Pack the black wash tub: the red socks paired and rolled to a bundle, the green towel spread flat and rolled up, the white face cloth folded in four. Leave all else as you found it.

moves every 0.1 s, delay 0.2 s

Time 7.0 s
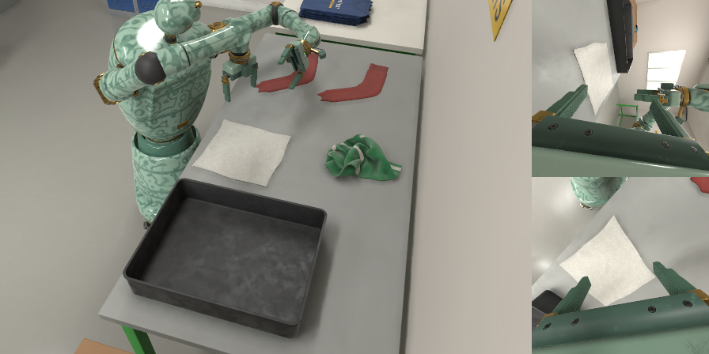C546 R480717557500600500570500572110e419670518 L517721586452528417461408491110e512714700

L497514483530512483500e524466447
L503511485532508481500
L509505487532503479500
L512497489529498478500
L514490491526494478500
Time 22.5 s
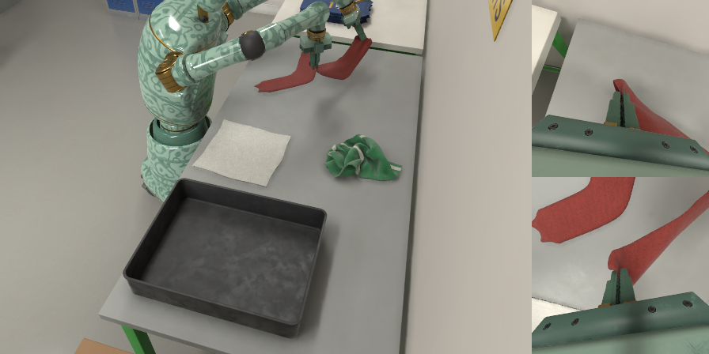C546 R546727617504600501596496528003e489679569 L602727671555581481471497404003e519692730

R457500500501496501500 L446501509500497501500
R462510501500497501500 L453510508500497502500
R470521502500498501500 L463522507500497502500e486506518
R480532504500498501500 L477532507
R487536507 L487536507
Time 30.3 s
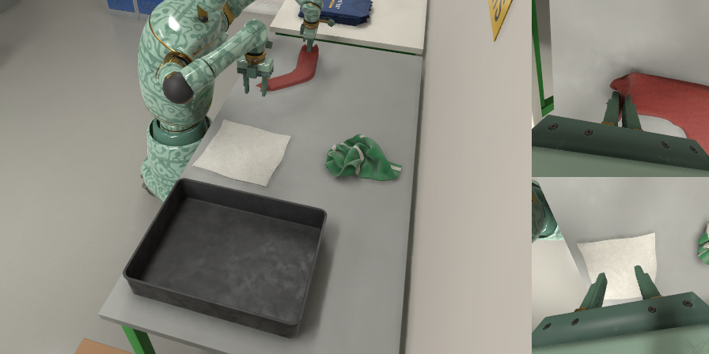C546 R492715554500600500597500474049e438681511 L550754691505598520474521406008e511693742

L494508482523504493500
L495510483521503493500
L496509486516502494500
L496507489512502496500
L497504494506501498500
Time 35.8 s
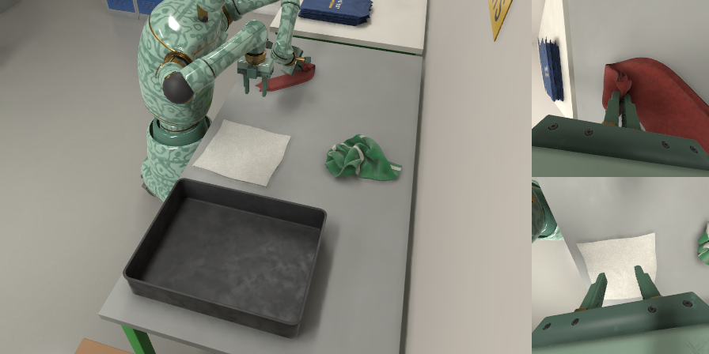C546 R493715554500600500597500474049e438681511 L539758663542568560461573445009e523683691

L499497500500500500510
L499497501
L499496500497500502512
L497485495484498510500
L496476492471496519511
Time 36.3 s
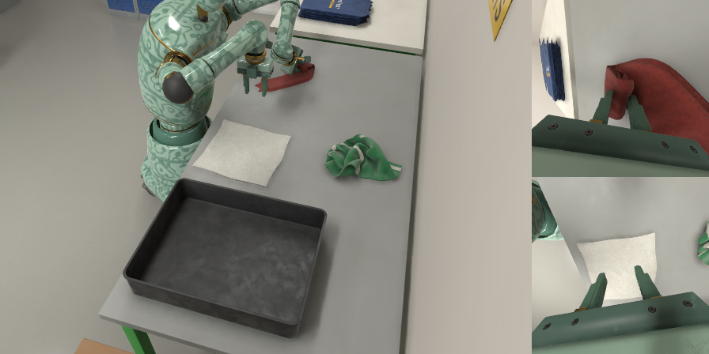C546 R492715554500600500597500474049e438681511 L539757663542568560461574445028e523682691

L506476501464493522500
L516483512463490521505
L520489516468490518500
L516492514476492513500
L508495507487495507500
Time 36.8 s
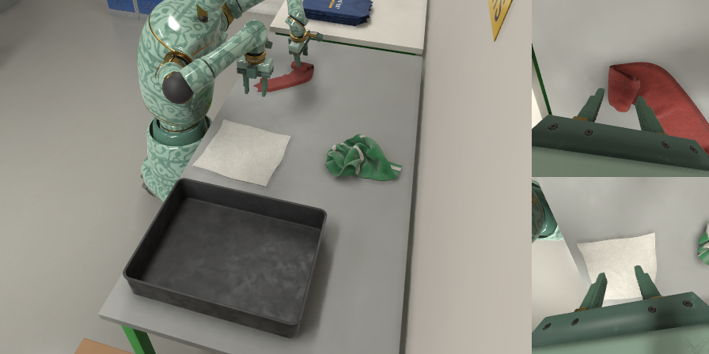C546 R492715554500600500597500474049e438681511 L541748663513597522453525416056e520688722

L502498502
L500499500
hold
L499501501500500500495
L495509503497499501500
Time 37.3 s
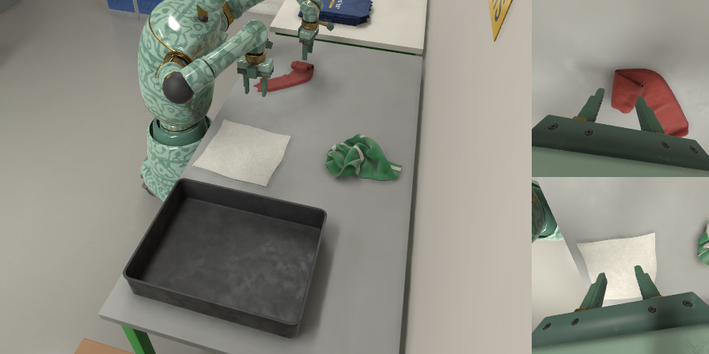C546 R493715554500600500597500474049e438681511 L545746666500600500458500409056e517694733

L491518505494498502496
L489526506492498503500
L490530506492499504500
L494526504494499503500
L497517501496499502488
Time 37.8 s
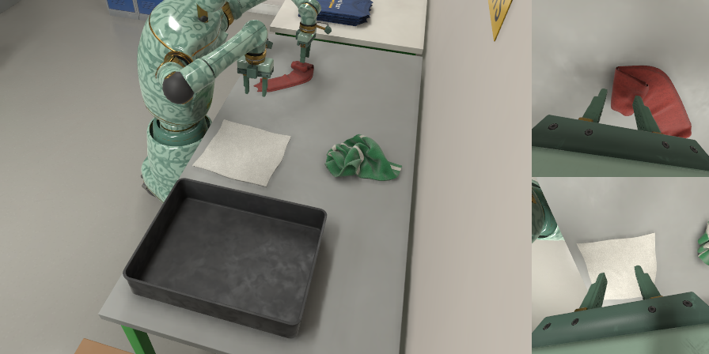C546 R493715554500600500597500474049e438681511 L543753668497600492460492409046e515700739

L498507498
L498502497499500500490
L498501496500500500490
L498501496500500500490
L498500495500500500490
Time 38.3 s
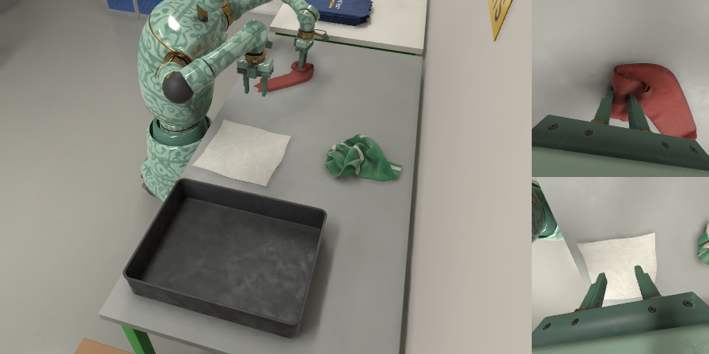C546 R492715554500600500597500474049e438681511 L541760668494599485461484409025e514706742

L497500495500500500491
L497500495500500500492
L497501496501500500494
L499499498502500499494
L500495501505501498495
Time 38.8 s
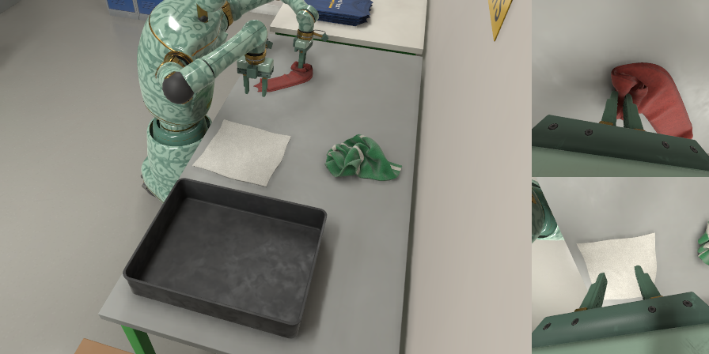C546 R492715554500600500597500474049e438681511 L540760666494599485461484409012e515706741

L501487501511507495495
L501478499518513491495
L499476496522515487500
L497480493523515486500
L493490488522514485500
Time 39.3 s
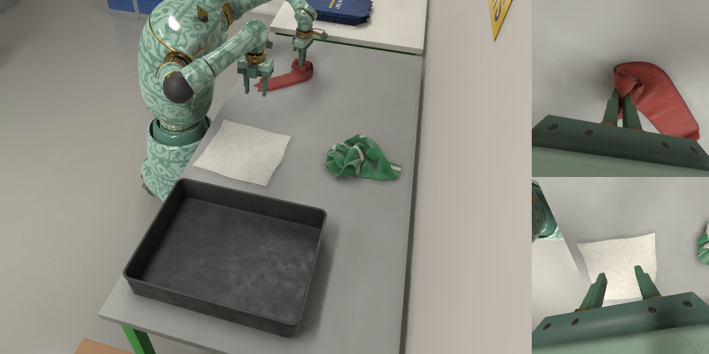C546 R493715554500600500597500474049e438681511 L540755665501600501452501412009e518699734

L488499484520513484500
L486505483518511484500
L486508483517510485500
L487511484515509485500
L488513485513509486500
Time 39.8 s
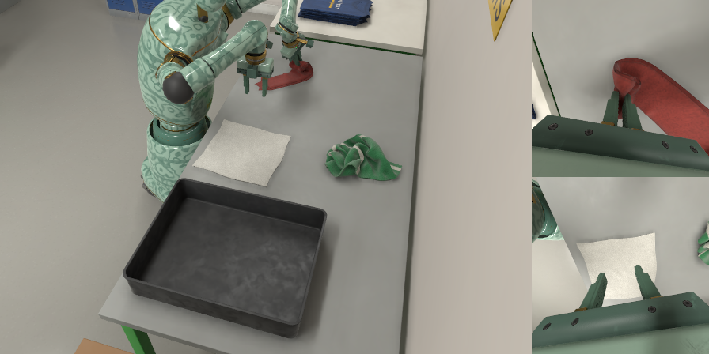C546 R493715554500600500597500474049e438681511 L536751659533588534440547435009e522684710

L490512488510507489500
L492509491508505492500
L495505495
L497502497501501498510
L498500499500500500500
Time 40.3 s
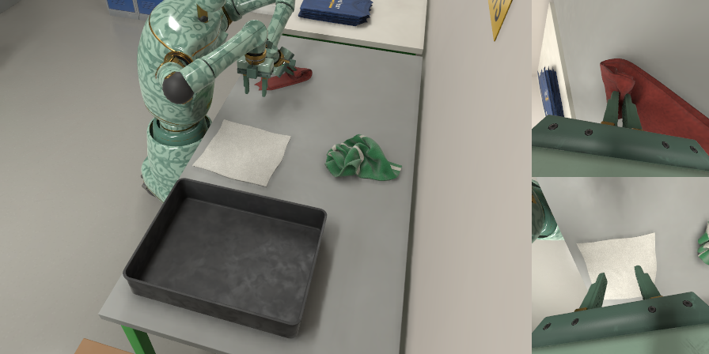C546 R493715554500600500597500474049e438681511 L531757652556569546446572456009e522681685

L499498500
L500497500
L500497501500500500520
L500497501
L499495500498500502512
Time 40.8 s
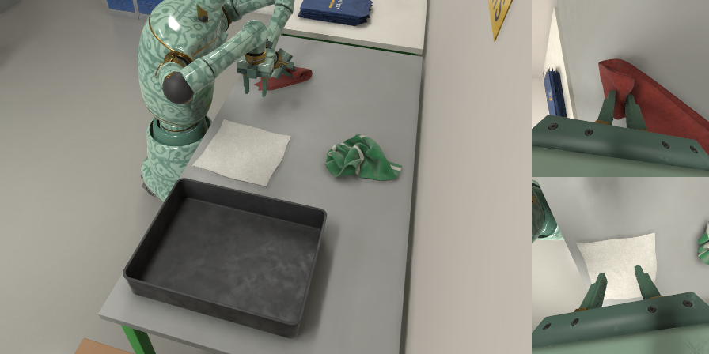C546 R493715554500600500597500474049e438681511 L530757651557568546447573458019e521681683

L495485496488498514500
L494475493477495526510
L505476500470490530500
L518483508469486530506
L523489511474486525500
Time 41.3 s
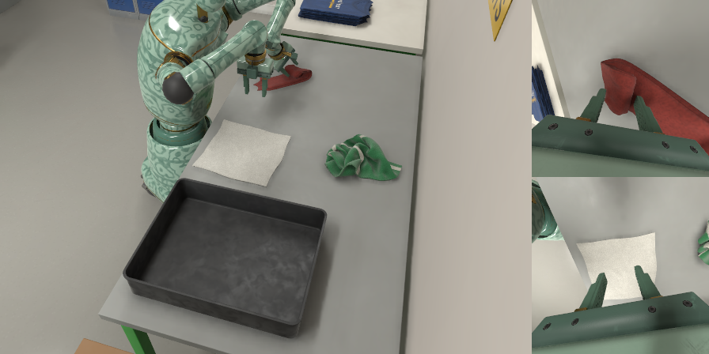C546 R492715554500600500597500474049e438681511 L528751649541584535436554445050e523681697

L519492509481489518500
L510495505489494510500
hold
L500500500500499500500
hold
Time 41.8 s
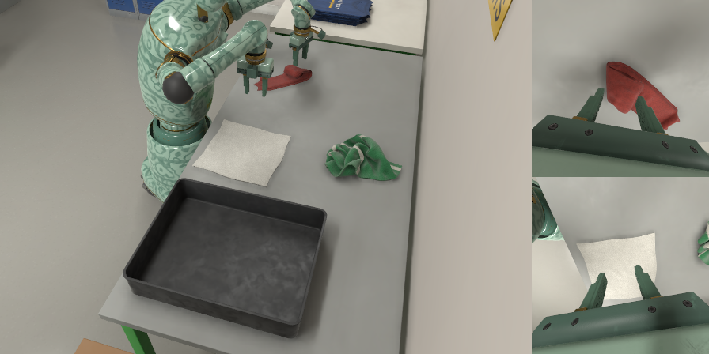C546 R493715554500600500597500474049e438681511 L537745653500600500439501421056e522694724

hold
L498506504498499501497
L496513508496498503494
L495519513494496505500
L495523515492496505500
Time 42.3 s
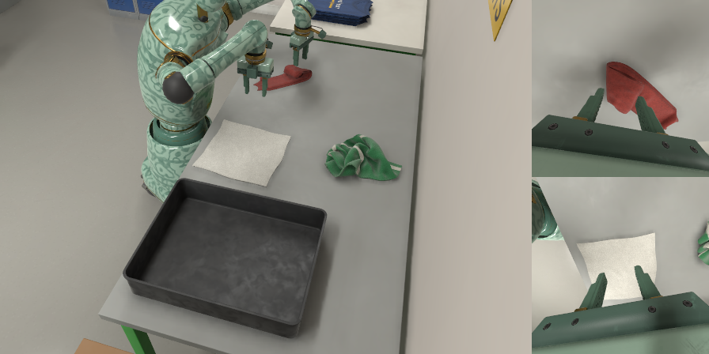C546 R493715554500600500597500474049e438681511 L537746653500600499440499420053e522695725

L496524511493497505500
L497521505494499504500
L499516501496500502500
L499512501497500501487
hold
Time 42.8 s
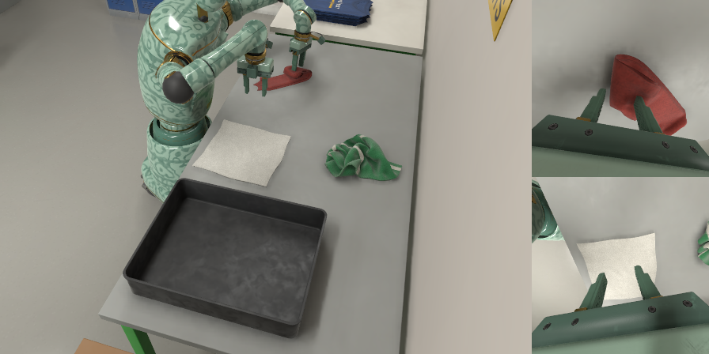C546 R493715554500600500597500474049e438681511 L535757659491599487445485418050e519706735

L499502501500500501490
L500501500501500500490
L500501500501500500490
L500501500501500500490
L501501500501500500490
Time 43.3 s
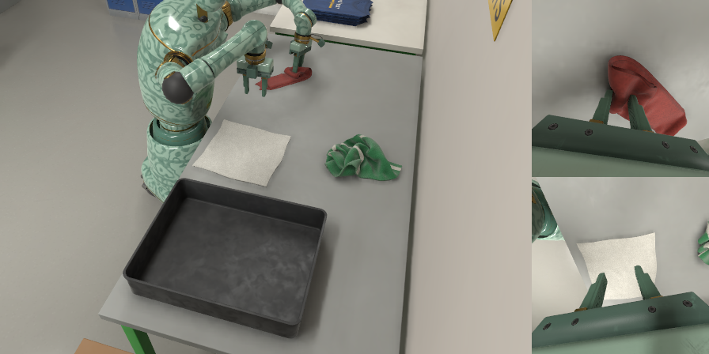C546 R492715554500600500597500474049e438681511 L535760659490598484445481418029e518708736

L500501500501500500490
L500500501501500499491
L500498501502500498494
L500494502504501497500
L501485501511506492500
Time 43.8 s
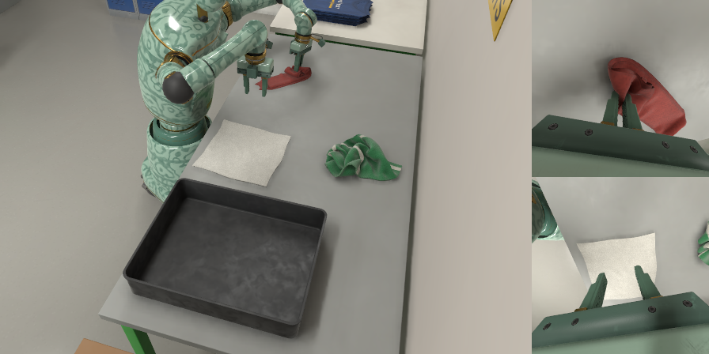C546 R493715554500600500597500474049e438681511 L535759659490598485445482418009e518707736

L501477500517512486500
L499475496520515482500
L495480494521515481500
L490490490519514481500
L485500486517513481500
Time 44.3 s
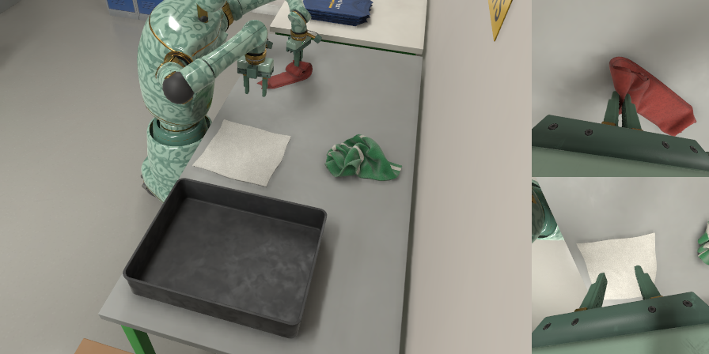C546 R492715554500600500597500474049e438681511 L535751659508599507433510426007e521696727

L483506485515511482500
L484508486513510482500
L484511486512509483500
L485512487511508484500
L487511489508507487500
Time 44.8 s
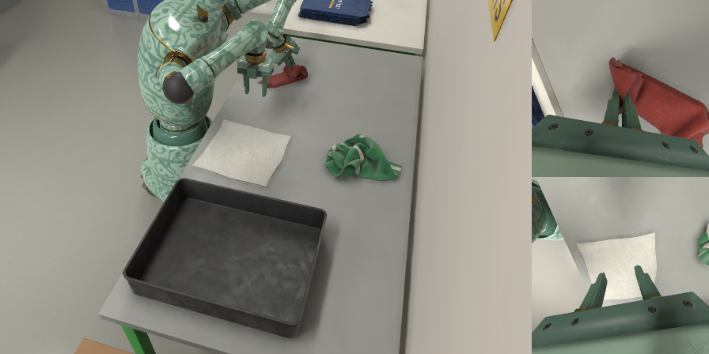C546 R493715554500600500597500474049e438681511 L529751652545584530431554452007e523683702

L490508492506505490500
L494505496
L497502498501501498503
hold
L499498500500500500512
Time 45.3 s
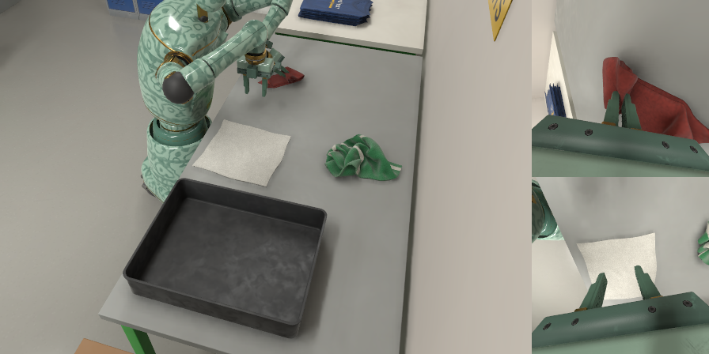C546 R492715554500600500597500474049e438681511 L523756647564568535440573467007e521681680

L499497500
L499497500500500501510
L500498500
L499495500498500503511
L495484497491498515500
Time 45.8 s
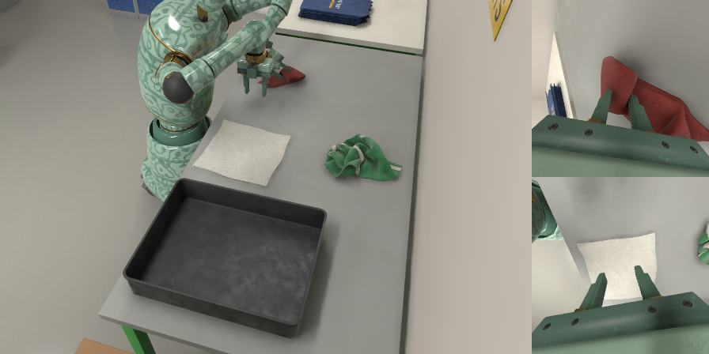C546 R492715554500600500597500474049e438681511 L523756647564568535440573468031e520680680

L493473495482495529509
L506475500476490536500
L520484506476486535505
L525490507479486529500
L520493506484489521500
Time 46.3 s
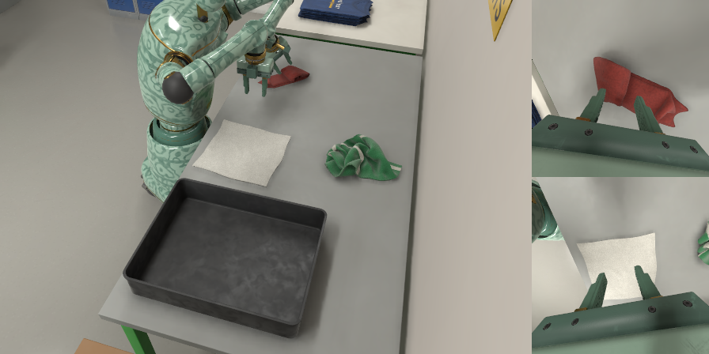C546 R492715554500600500597500474049e438681511 L522747646534592520423540450051e524684703

L510496503491494511500
hold
hold
L500499500
L500500501500500500500
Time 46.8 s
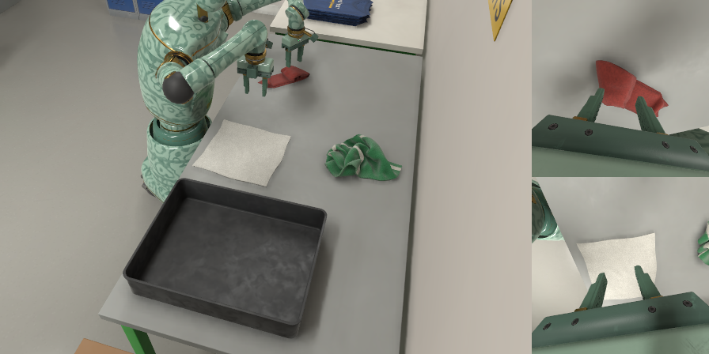C546 R493715554500600500597500474049e438681511 L530744648500600500426500433056e523695720

L500506506499498502500
L500512511497497504500
L501519517495496506500
L501523520494495507500
L500524515494496506500
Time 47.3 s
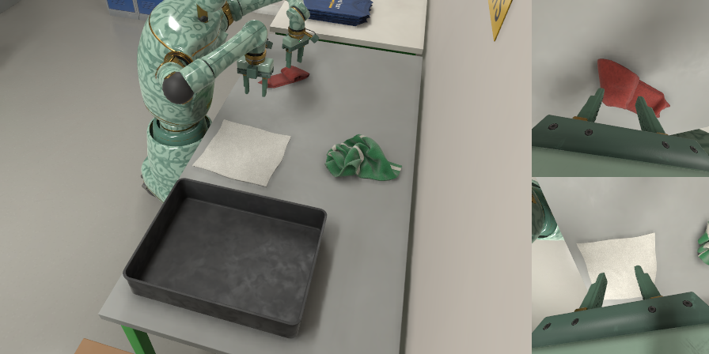C546 R493715554500600500597500474049e438681511 L530747650498600498427497431056e523698723

L500523508495498505500
L499518503496500504497
L499512501497500503500
L500506502499500501488
L502501502500500500474
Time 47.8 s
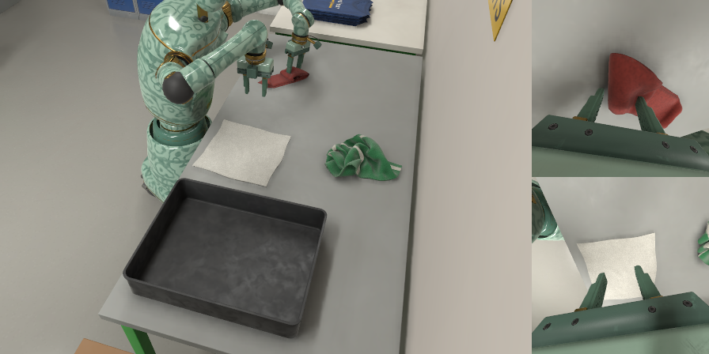C546 R493715554500600500597500474049e438681511 L531759656487598488432482429053e520708733

L502499502
L502499503500500500490
L502499503500500499490
L502499503500500499490
L502499502500500500490
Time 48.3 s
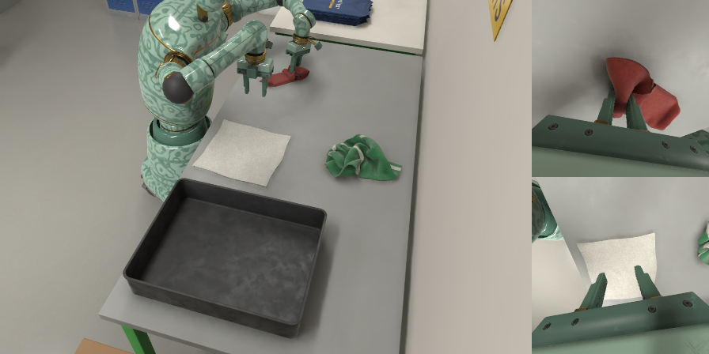C546 R493715554500600500597500474049e438681511 L531759657486598486432480429020e519709734

L502499502501500500493
L502497503502500498493
L502494503504501495493
L503485501509508489493
L502476498515515483494
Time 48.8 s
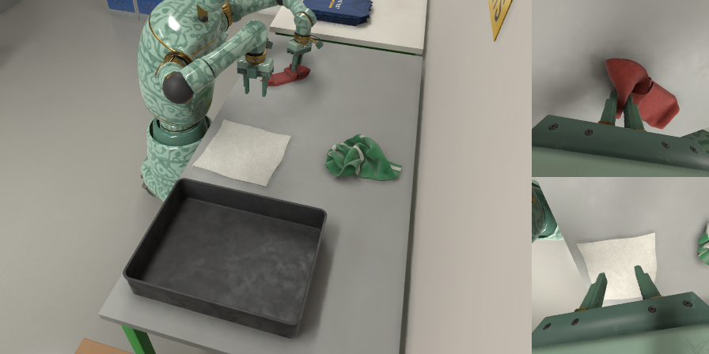C546 R493715554500600500597500474049e438681511 L533758658487598487432481429013e519709735

L499474495517518479500
L494479494516519478500
L488490492514518478500
L482499489512515478500
L480505488510514478500
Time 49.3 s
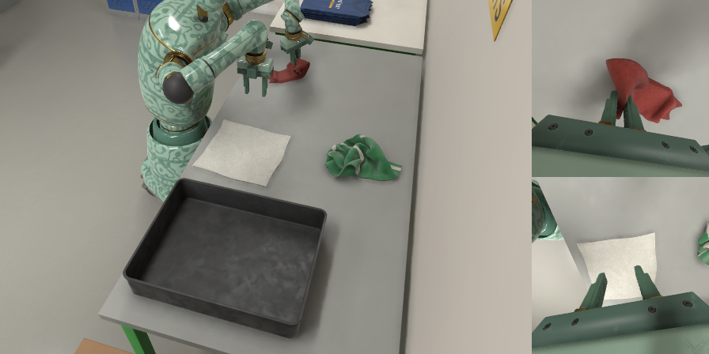C546 R493715554500600500597500474049e438681511 L533749657517598510417520448012e521694724

L479509489509513479500
L480512489508512481500
L481513490506510482500
L484511492504508485500
L488509494503506489500e492489458
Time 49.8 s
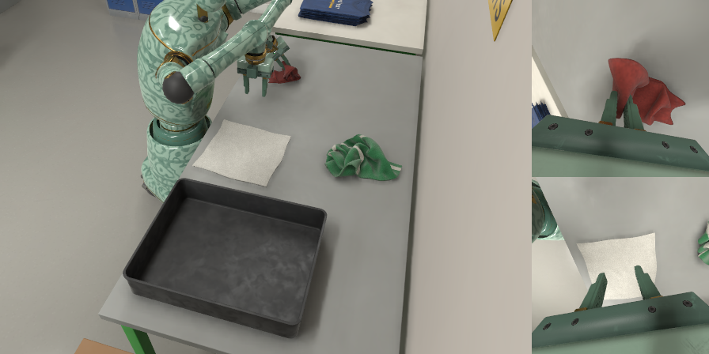C546 R493715554500600500597500474049e438681511 L523752651557580518423559476012e523683702

L492505496502503494500e492491471
L496502498501501498508e495494487
L498499500
L499498501500500500510
L499497500500500500507
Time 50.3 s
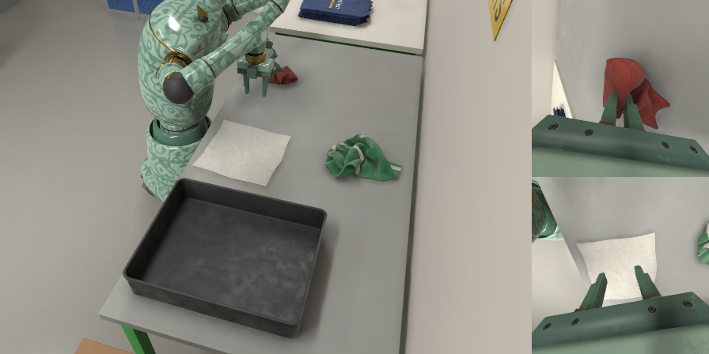C546 R493715554500600500597500474049e438681511 L518756648571568516433573486014e521679684

L500497500500500500507
hold
L499496500499499503514
L494484499495497518500
L492473498491494534508
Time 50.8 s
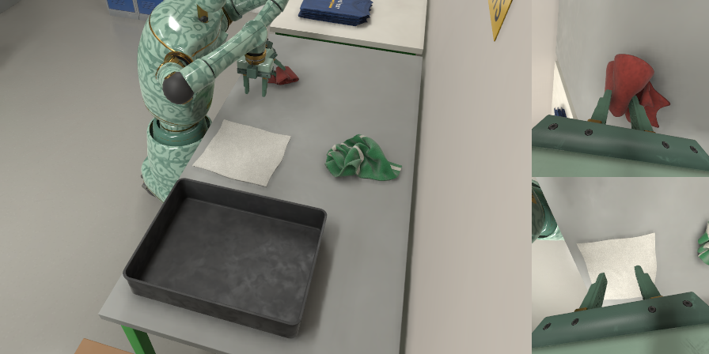C546 R492715554500600500597500474049e438681511 L518755648571568516433573486031e520678684

L506475499486488540500
L521484500485483539505
L526490501487483533500
L521493501490487525500
L511495500494493513500
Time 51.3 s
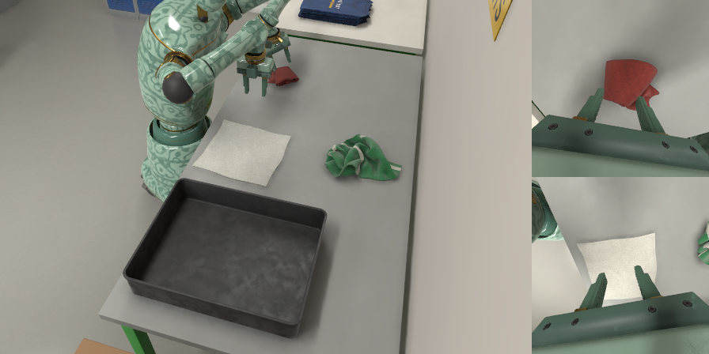C546 R492715554500600500597500474049e438681511 L520745648523597508410525463056e523687714

L504498500
hold
hold
hold
hold
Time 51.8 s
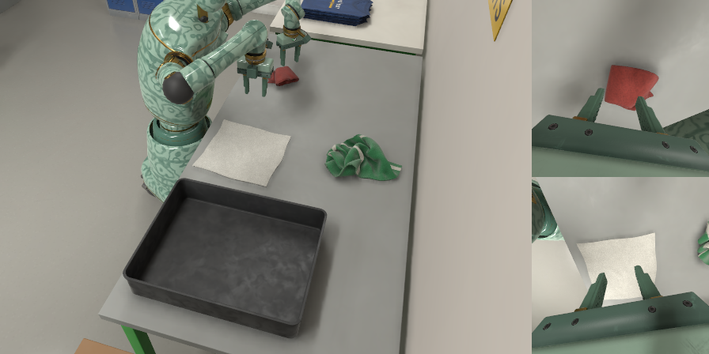C546 R493715554500600500597500474049e438681511 L525743648500600500413500451056e523693720

hold
L500507503499500502500
L501514506498499505500
L502522509496499508500
L502526510495500509500
L501526508495500508500
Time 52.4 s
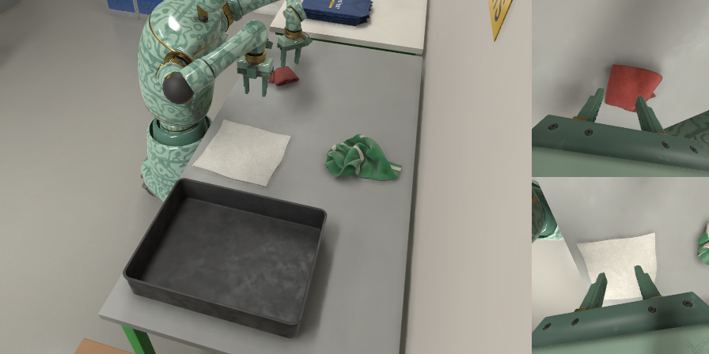C546 R493715554500600500597500474049e438681511 L526748649495600498413495451056e523696722

L501522504496500506500
L500516501497500504500
L500511500498500503486
L501506501
L503502502500500500490
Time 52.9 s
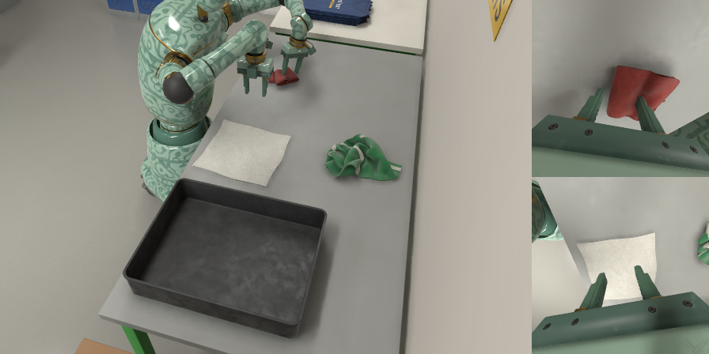C546 R493715554500600500597500474049e438681511 L527759652483598490415480452052e522706728

L504500503500500500490
L505500503500499500490
L505500503501499499490
L505500503501500499490
L505500503501500499490
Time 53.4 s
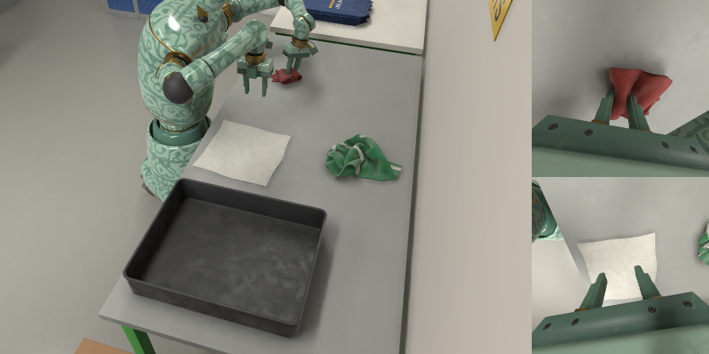C546 R492715554500600500597500474049e438681511 L528759652481598489415478452025e522707729

L504499503501500499491
L504498503501500497491
L504494503503501494492
L505484503507503486492
L505475503511506479494
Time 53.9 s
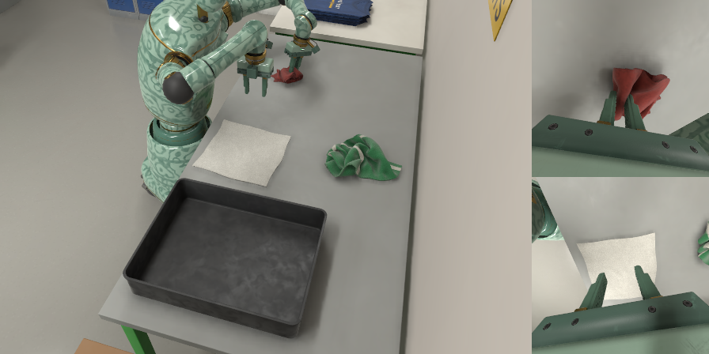C546 R493715554500600500597500474049e438681511 L531758654483598491415481452013e522706729

L501473501513508474494
L495478498513508473495
L486489494511507475495
L479499491510507477495
L477507491509506478500
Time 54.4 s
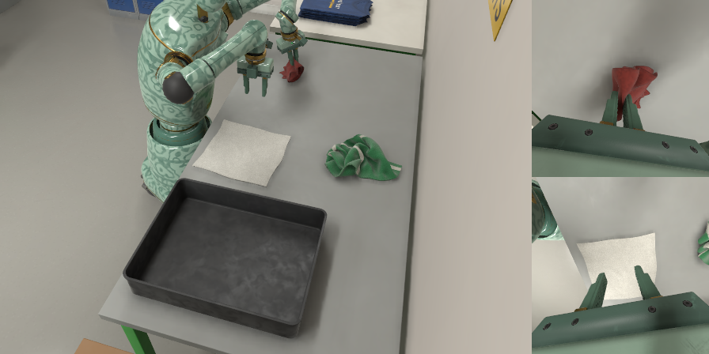C546 R493715554500600500597500474049e438681511 L531747654524597510411526463010e522692722

L477510491508505479500
L478513491506505481500
L479515492506504482500
L483513493504503485500
L486509495503503489500e491496455
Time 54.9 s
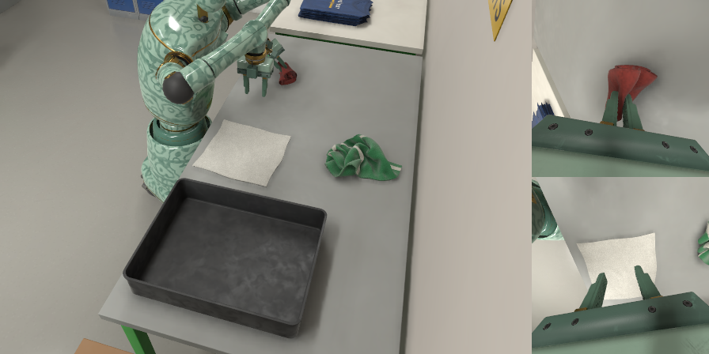C546 R493715554500600500597500474049e438681511 L519752649560578518426563478010e523682698

L491506497e492494474
L496503499501500499510e494494488
L498499500e497496497
L499498500e499499500
L500498500e500499502
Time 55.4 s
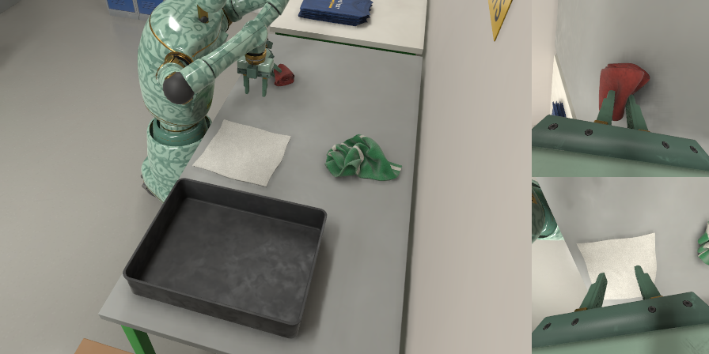C546 R493715554500600500597500474049e438681511 L514756647571568520435573482020e519679678

L500498500500500500511e501500502
L499497501
L498495500499500503511
L494484498495499517500
L493474496491498532509
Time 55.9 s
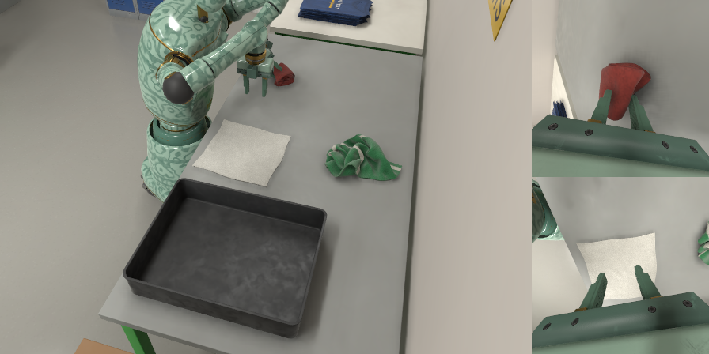C546 R493715554500600500597500474049e438681511 L514755647570568520434573482042e519678679

L508476498487495540500
L525483500486493541505
L529490501487493534500
L523493501490494525500
L513495501495496513500
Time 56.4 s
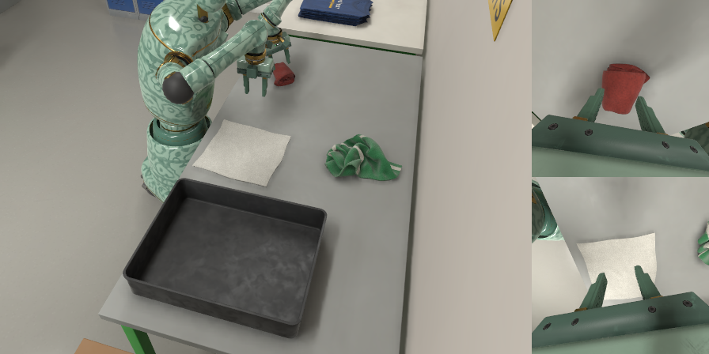C546 R493715554500600500597500474049e438681511 L519745646517598506408519467056e523687711

hold
L500499500500500500500
hold
hold
R503502512500497500504 L502496507500503500500
R506505525501495500509 L505491515500507500500
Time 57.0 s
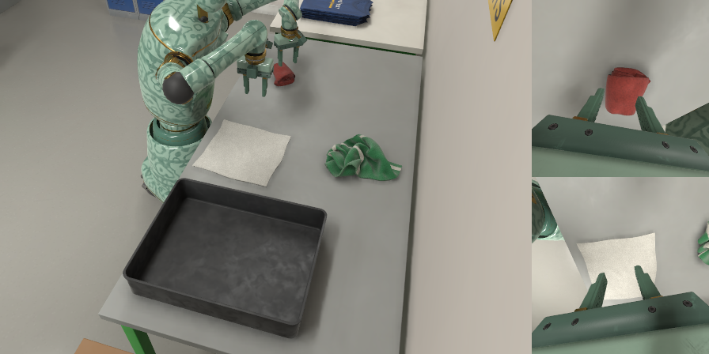C546 R493715554500600500597500474049e438681511 L523743646500600500407500462056e523693718

R510508539501492500500 L508486523500511500500
R512510547501491500506 L510482527500513500497
R513511552501490500500 L511480529500514500500
R513511552502490499506 L511481530500515500500
R513511551502490499500 L511481530500515500500
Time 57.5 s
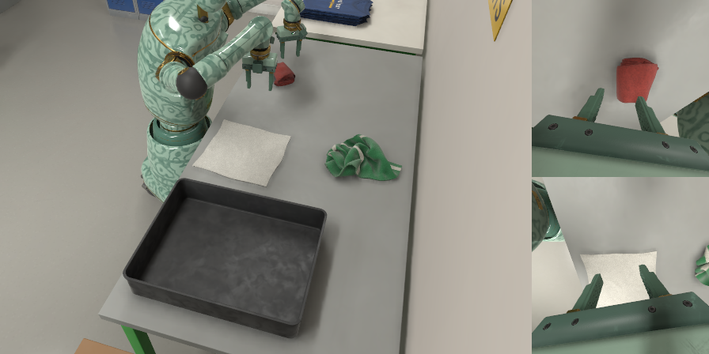C546 R496719569499600501599501484064e450679516 L527738655500600500403500476053e519690727

R513511551502490500505 L511481529500514500500
R513511553502489500500 L511481529501514500500
R513512552503489500506 L511481529501515499500
R513512552502490500500 L510481529500515499500
R513513551502490499505 L510483528500514500500
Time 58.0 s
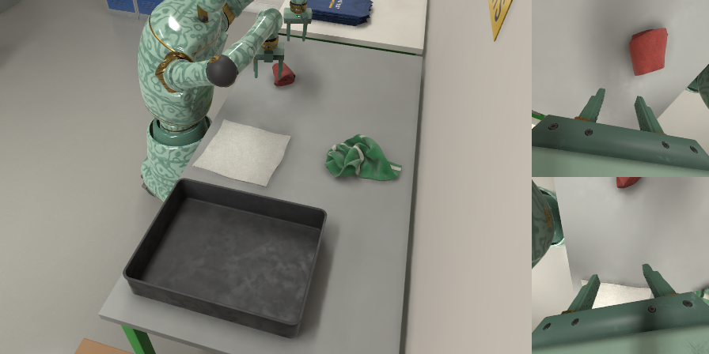C546 R503725596499600502600501503075e470679531 L533728670500600500400500503053e511686738

R513514551502490499500 L510486527501513500500
R513515550502490499506 L509488526501513500497
R513517550502490499500 L509489524500512500500
R513518550502490500505 L509490523500511500500
R513518549502490500500 L508492523501511499500
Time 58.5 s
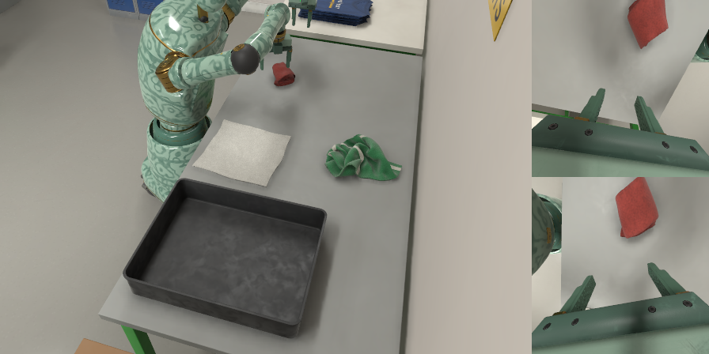C546 R510732623498600504598501521092e486682553 L539720685500600500404500529052e503684746

R512518547502491499503 L507493522501511499500
R510516540501492499500 L506494518500509500500
R508511529501494499500 L505496513500507500500
R505506516 L502498507
R502502505501499499500 L500498502
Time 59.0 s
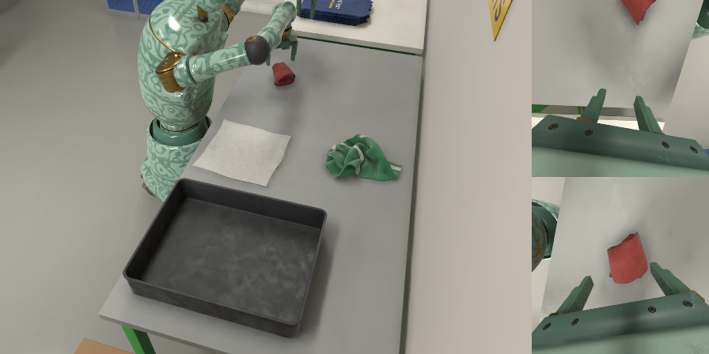C546 R516742648496600506593501538100e493688577 L543716697500600499412500547050e499684750

hold
hold
R501506496499500499505
R502514493
R502520495499500499500
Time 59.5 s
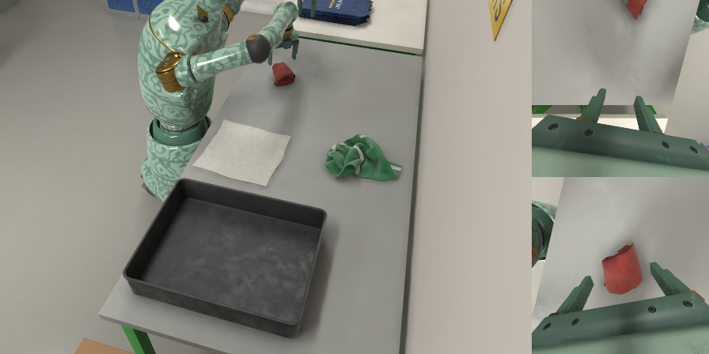C546 R518744652497600507592500540100e494689581 L544715699500600500413500550050e498684750

R500523498
R499525500
R499523500
R500519500
R500515499500500500486
